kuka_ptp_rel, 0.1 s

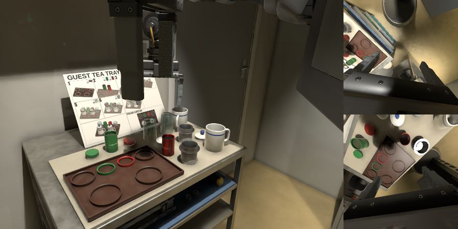R joints 107 39 -112 116 -70 8 59, 475 -251 238, 0 6 -100, -95 -30 -2, 110. L joints 134 17 -108 130 -59 29 -155, 372 107 388, 0 0 -100, 0 100 0, 110. Torso joints 867. Base. Camera 286 361 442, 22 -91 -36, -97 -24 2

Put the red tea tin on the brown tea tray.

R: PTP_REL {A1 -0.27, A2 0.33, A3 -0.98, A4 -0.34, A5 0.55, A6 -0.80, A7 5.73}
